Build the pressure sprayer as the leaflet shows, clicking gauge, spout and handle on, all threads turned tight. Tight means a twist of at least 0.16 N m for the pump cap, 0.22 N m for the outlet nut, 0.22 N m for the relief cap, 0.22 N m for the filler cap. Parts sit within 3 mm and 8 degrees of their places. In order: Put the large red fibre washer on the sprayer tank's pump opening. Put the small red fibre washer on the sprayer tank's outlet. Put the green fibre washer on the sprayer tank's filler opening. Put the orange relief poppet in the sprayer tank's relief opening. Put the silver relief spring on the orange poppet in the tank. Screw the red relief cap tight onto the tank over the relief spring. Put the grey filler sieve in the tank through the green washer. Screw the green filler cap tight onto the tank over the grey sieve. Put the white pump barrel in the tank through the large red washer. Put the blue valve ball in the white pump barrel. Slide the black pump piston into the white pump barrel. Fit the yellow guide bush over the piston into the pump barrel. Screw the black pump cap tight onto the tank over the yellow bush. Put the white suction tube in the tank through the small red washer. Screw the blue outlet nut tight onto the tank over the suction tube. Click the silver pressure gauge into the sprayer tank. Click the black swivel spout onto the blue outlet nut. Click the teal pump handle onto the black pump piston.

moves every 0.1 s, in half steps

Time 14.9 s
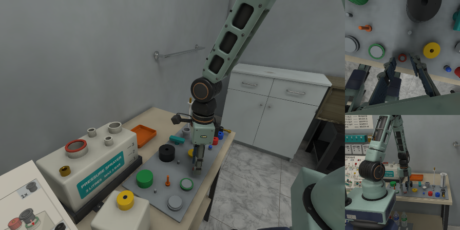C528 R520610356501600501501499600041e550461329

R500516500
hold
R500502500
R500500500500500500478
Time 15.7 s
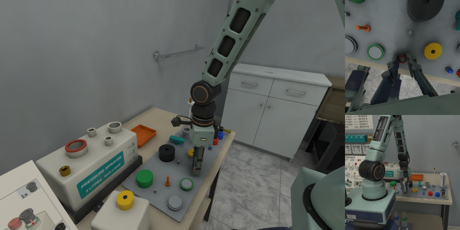C528 R521611356501600501501499600024e549462331

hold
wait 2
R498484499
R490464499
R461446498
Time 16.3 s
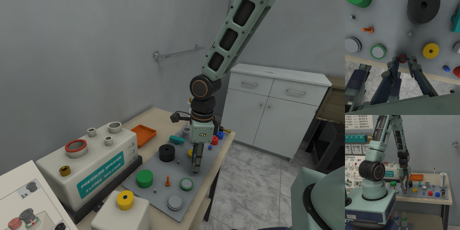C528 R519606356501600501501499600025e551460328

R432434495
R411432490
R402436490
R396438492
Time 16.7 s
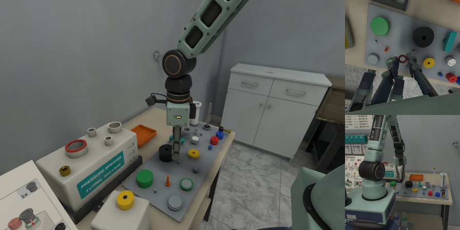C528 R499591355501600501501499600024e550457321

R394440491
R394442491
R394444491
R394444491499498502500
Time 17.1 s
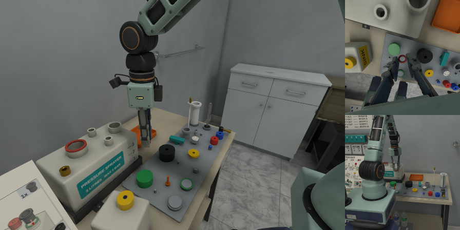C528 R478580353502600501501499600024e543460320

R392446491
R396454492
R402466492
R428488494
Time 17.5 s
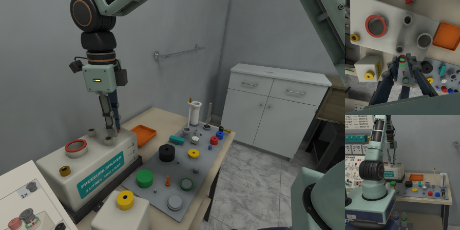C528 R453569351501600501500499600024e531467322

R457506497
R483508501
R495504503
hold
